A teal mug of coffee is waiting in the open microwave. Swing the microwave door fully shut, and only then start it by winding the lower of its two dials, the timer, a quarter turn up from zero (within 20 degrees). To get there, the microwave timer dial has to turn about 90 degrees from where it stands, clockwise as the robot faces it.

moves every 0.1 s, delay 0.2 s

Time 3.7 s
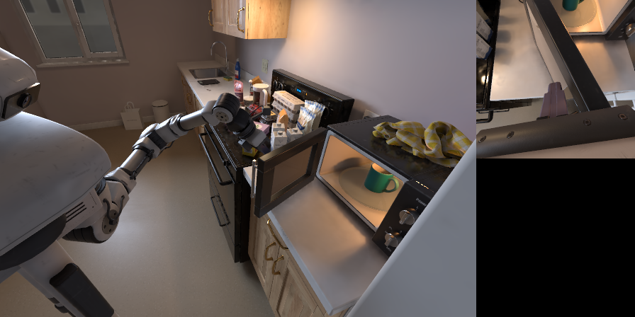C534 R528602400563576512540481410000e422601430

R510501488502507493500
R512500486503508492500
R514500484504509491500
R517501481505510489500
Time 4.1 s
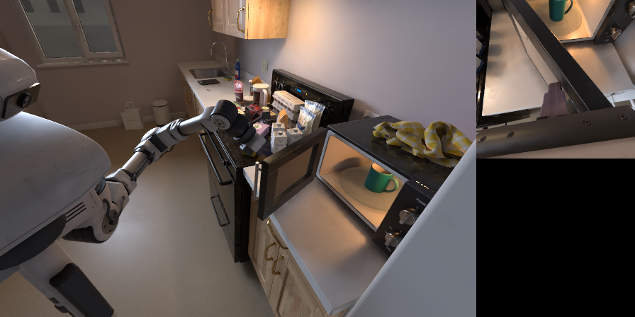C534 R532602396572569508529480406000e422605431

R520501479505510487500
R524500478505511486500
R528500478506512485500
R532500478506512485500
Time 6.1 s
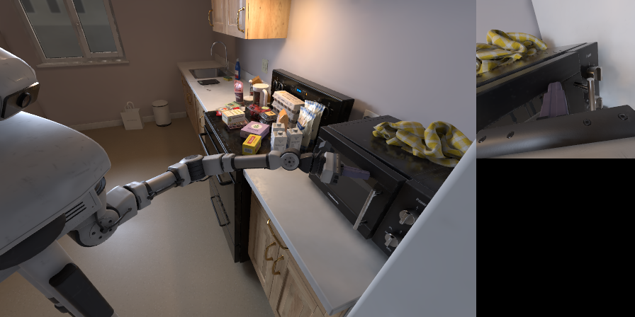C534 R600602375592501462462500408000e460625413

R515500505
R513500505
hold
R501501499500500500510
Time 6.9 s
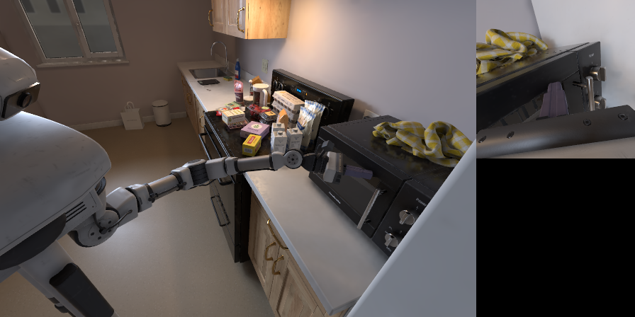C534 R601602375592500461461500408001e462627411

R500501499499500500500
R497501498495500500500
R491500495491501499540
R484499493486502498540
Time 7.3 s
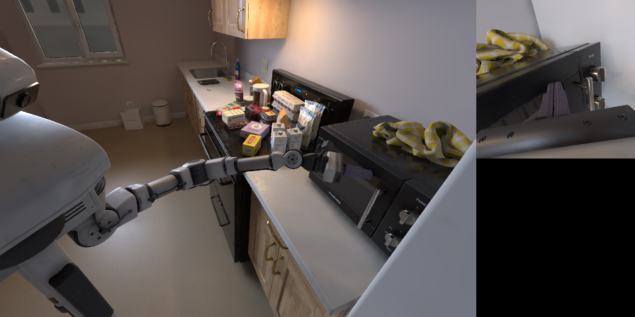C534 R601602375592499461461496408000e461627411

R481500489483502498540
R480504486480502498540
R481506481480502499540e483495513
R482508478480502500540
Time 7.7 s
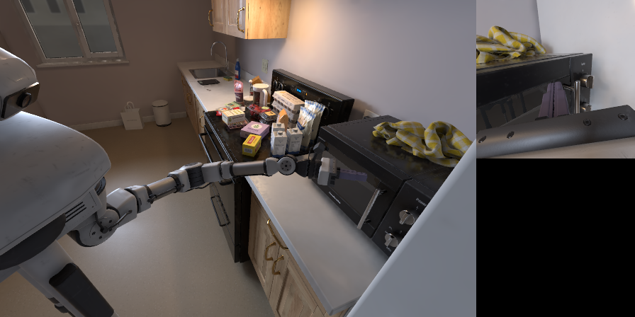C534 R594603372591488460459478411013e456633414

R485511477480501502535
R489517477480500504500
R494521475480499506500
R498523474481497507500
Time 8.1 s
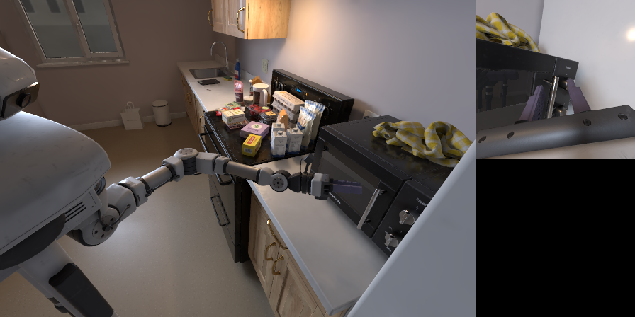C534 R588607362591480464458454422040e452618419

R501523473482495509500e516485490
R504525473483493510500e521484486
R508525476485491511500
R510526478487489511500
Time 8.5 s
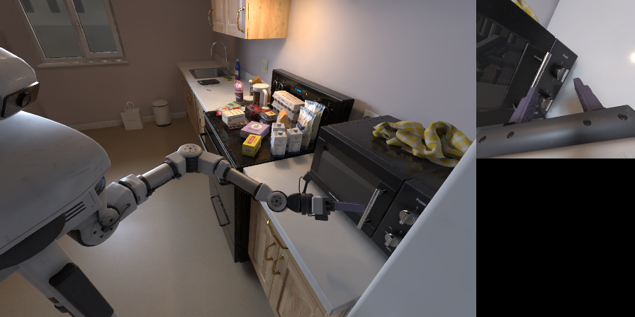C534 R588616352595482474469431435062e458613415

R512523480489486510500
R513523482490484509500
R515521485491482508500
R516520488493481507500e531506465
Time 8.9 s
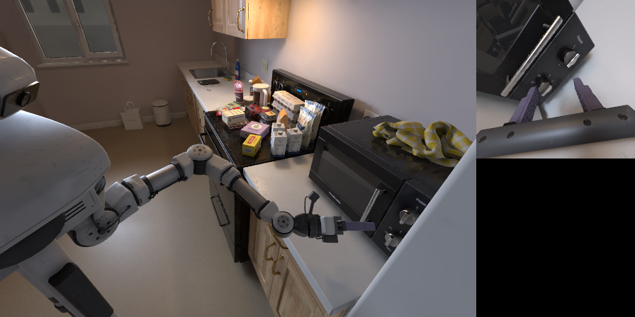C534 R593626343600493494491418444062e469611406

R516517490495481505500e530506462
R517513494497481502500
R516509499498483501500
R512505501498487500500
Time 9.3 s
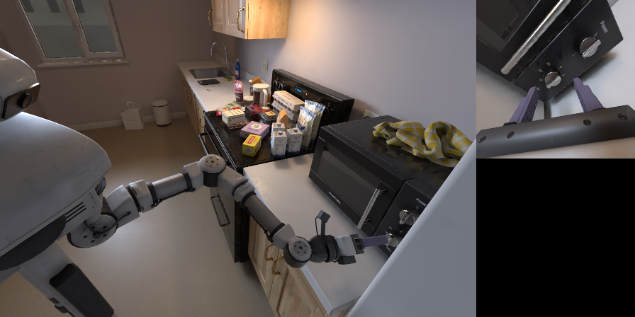C534 R599633340598500520510414451062e481614391

R507502502499492500500
hold
hold
hold
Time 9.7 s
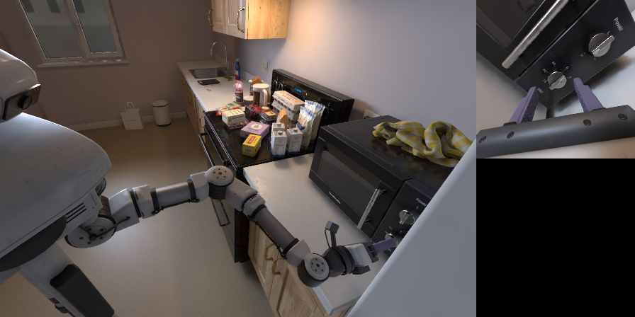C534 R603635340594501533517413454062e485616383

R506499502
R512499504
R518499505
R520500506
R518500506
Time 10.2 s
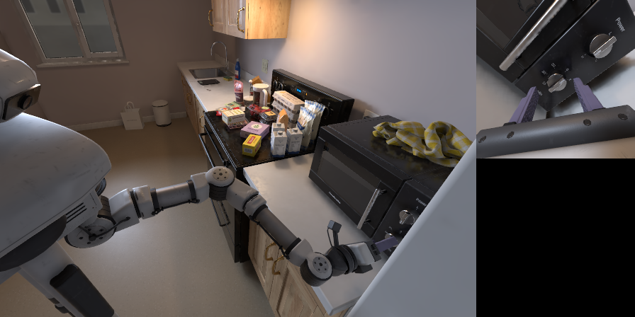C534 R607634341594501533517413454062e486617381

R513500505500500500464
R508500503
R504500501
hold
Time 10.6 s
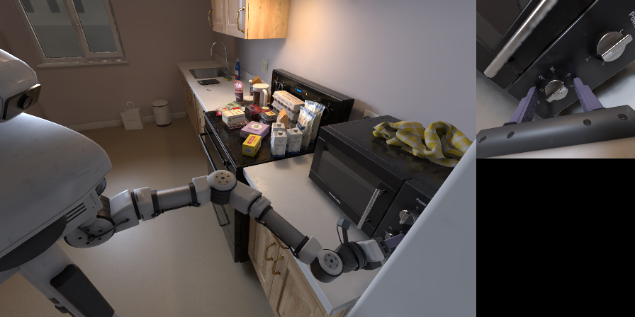C534 R613634343594501533517413454062e487617378

hold
R500500500
hold
hold
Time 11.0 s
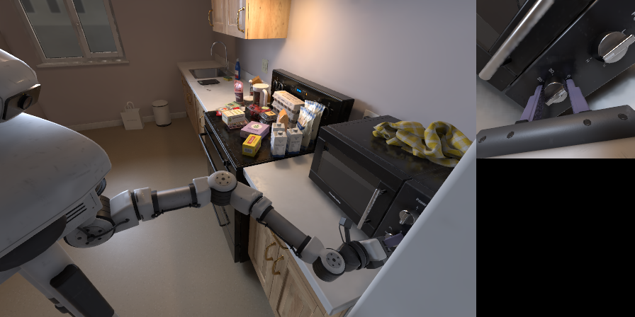C534 R613634343594501533517413454039e488617378

R500501501511500504500e500489499
R500501501524500508500
R500501501538500513500
R500501501546500516500
R500501501552501519500e504468488
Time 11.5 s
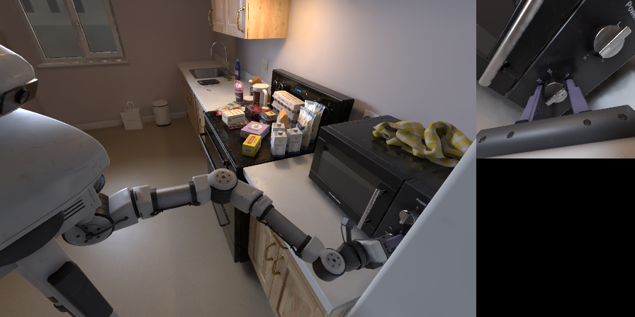C534 R613634343594500533522426437039e488612376

R500501501553500519500
R500501501553500519500
R500501502551500518500e501480489
R500501502543500516500e500488494
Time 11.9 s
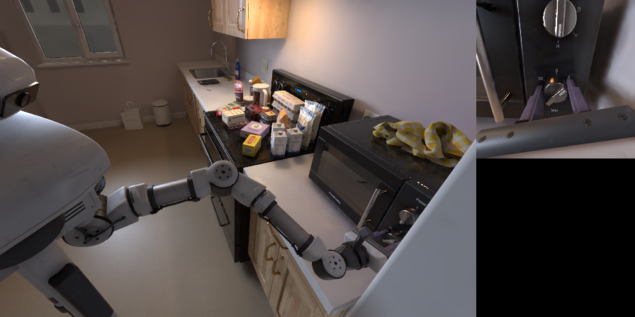C534 R613634343595500533533501405039e489600371

R500501502533500512500e499498501
R499501503519500507500
hold
hold
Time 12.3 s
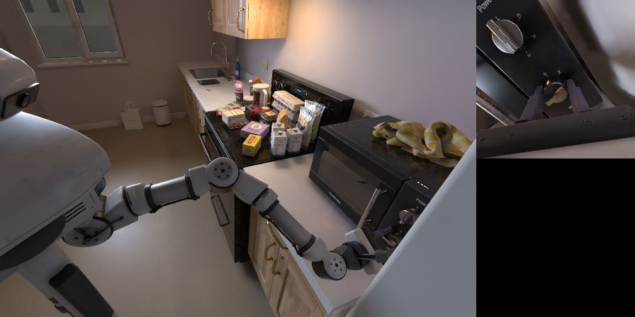C534 R613634343595500532528549418039e489597370

hold
R499501503500499501530
R499501502
R498501502
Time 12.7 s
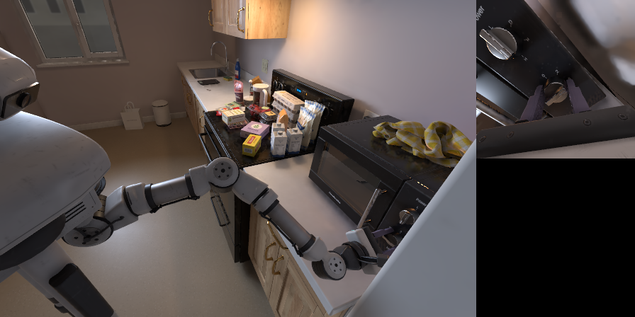C534 R613634343595500532528551418039e489597369

hold
R497501502
R496499498
R488499495
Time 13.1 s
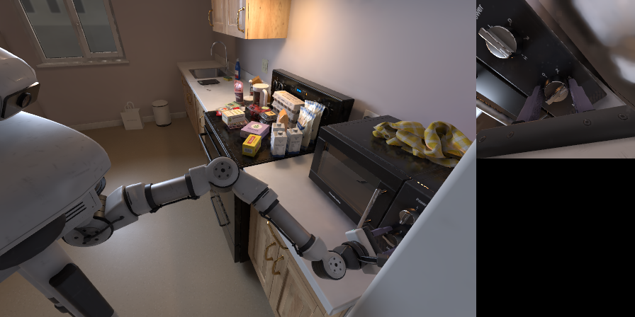C534 R613635343594501533528551419067e489597370

R478499492
R466499488
R458500485
R456501485
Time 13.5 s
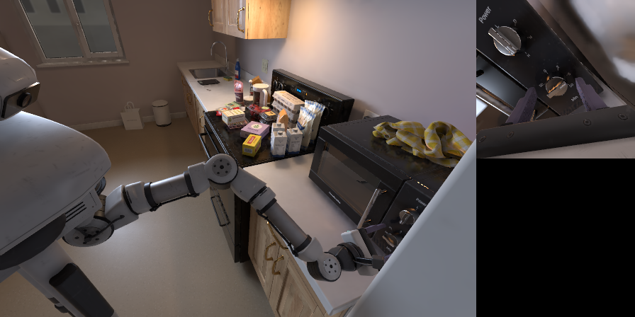C534 R605634340594501533528551419069e487594373

R461500487e493495513
R472500490e496503511
R483500494e497507510
R493500497
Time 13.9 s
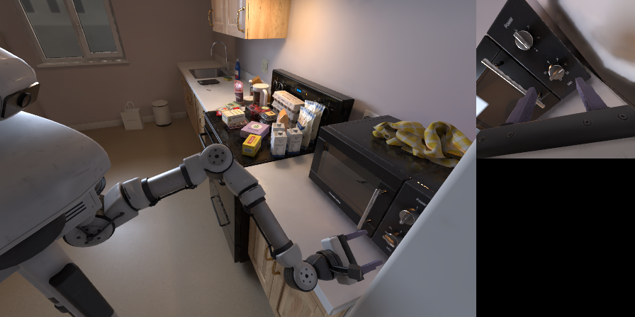C534 R590634336594501533528551419069e485591378

R498500499
hold
hold
hold
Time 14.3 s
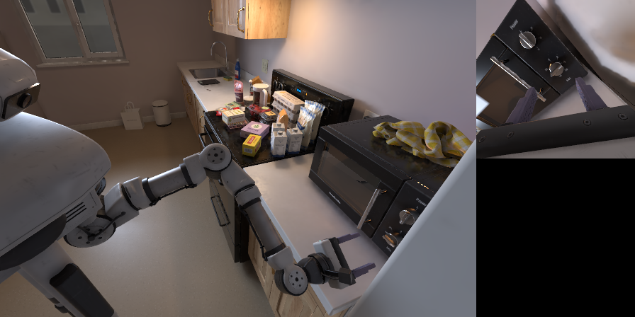C534 R587634334594501533528551419069e484592379

hold
hold
hold
hold
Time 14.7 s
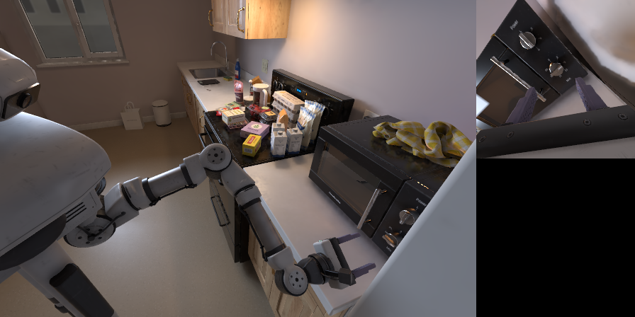C534 R587634334594501533528551419069e484592379

hold
hold
hold
hold
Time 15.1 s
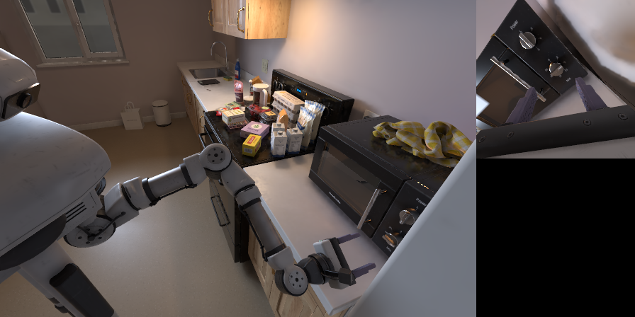C534 R587634334594501533528551419069e484592379

hold
hold
hold
hold
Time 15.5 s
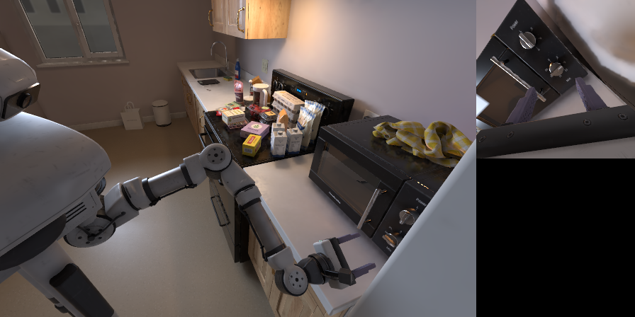C534 R587634334594501533528551419069e484592379

hold
hold
hold
hold
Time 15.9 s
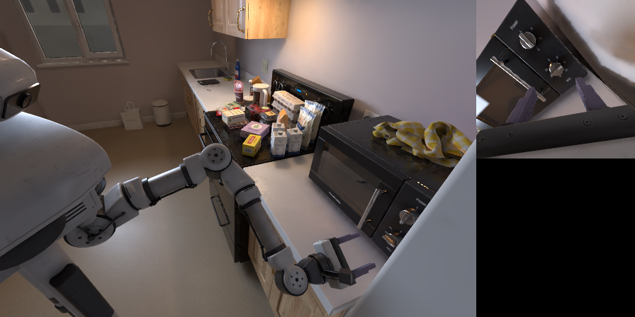C534 R587634334594501533528551419069e484592379

done
